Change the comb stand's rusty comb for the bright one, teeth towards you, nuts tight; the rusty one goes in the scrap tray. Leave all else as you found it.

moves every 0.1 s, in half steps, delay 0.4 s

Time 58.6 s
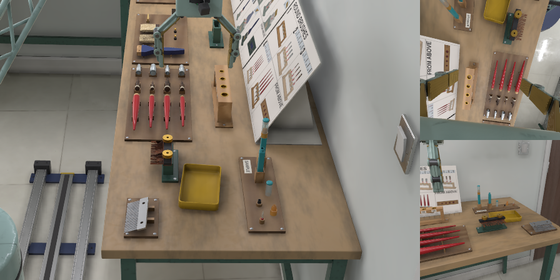C535 R504734677500600500400500494176e449579599

hold
B495500500
B483500500
B468501500
B457501499
B453500499
B458501500
B470501500
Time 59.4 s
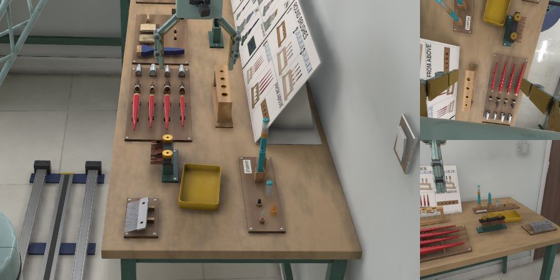C535 R504735670500600499400500494176e449580593

B487500500
hold
hold
hold
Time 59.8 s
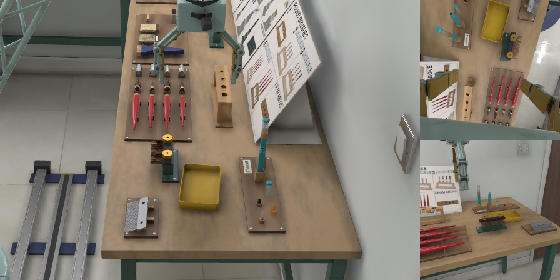C535 R505734652500600501400500494176e450579575

hold
hold
R500504500
R500516500e500516500
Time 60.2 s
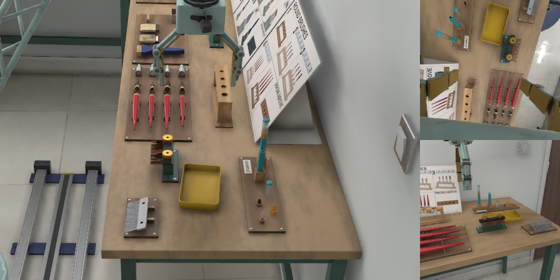C535 R505734652500600500400500494176e450579575

R500534500e500534500
R500544500e500544500
R500540500e499540499
R500528500e499530499
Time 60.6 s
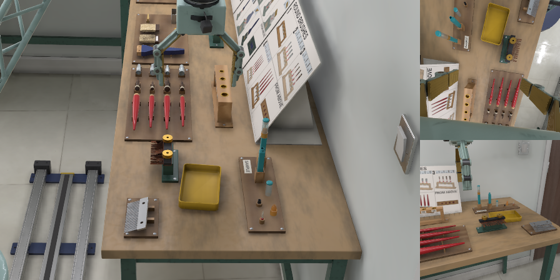C535 R505736652500600500400500494176e450581575

Re499514499
hold
hold
hold
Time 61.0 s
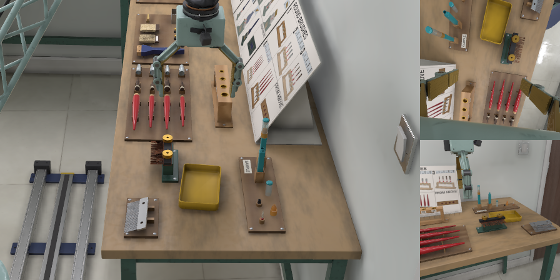C535 R505744652500600500400500494176e450589575

hold
R496500493500534500460
R494500487500568500460
R491500481500580500460
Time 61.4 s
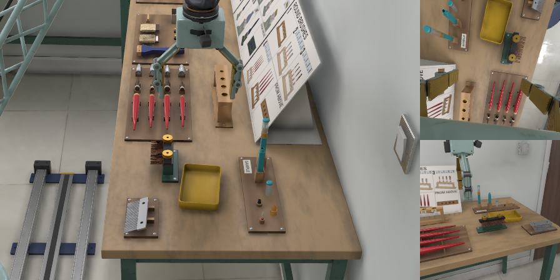C535 R505744652500600500400500494176e450589575

R488502475500580500460
R484502471500578500460
R483500467500578500460
R483500464500580500460
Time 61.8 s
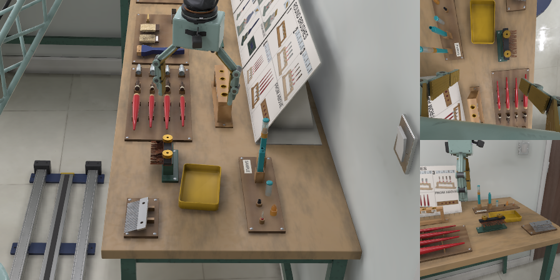C535 R504744650500600500406500534159e449588573

R481502461499580501460
R481502461499578501460
R481502461499578501460
R481504461499580501473
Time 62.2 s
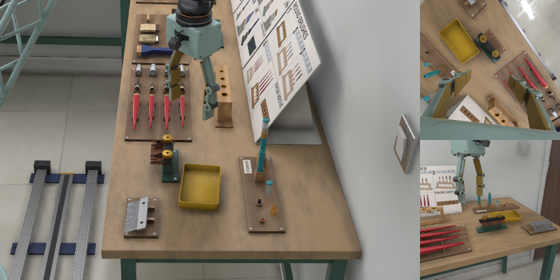C535 R500745643501600501442500581101e447584569

R479504462499580501500
R479504462499580501500
R481504461499580501500
R481508461499580501500
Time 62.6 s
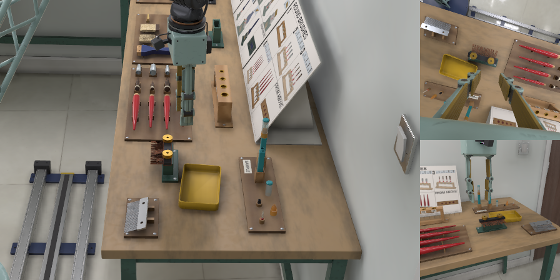C535 R496745634501600500498500600045e445579565

R481508461499580501500
R481510461499580501500
R482510465499580501500
R483512469499580501500
